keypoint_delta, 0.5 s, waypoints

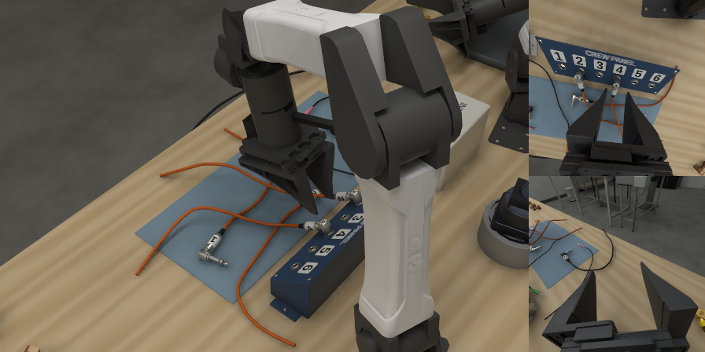R 261 605 1050, -93 36 -2, -7 -13 99, 75. L 56 613 590, 20 97 -11, -64 4 -77, 32. Camera 724, -2 69 72, 100 3 0

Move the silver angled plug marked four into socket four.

L520436451472510565470497565
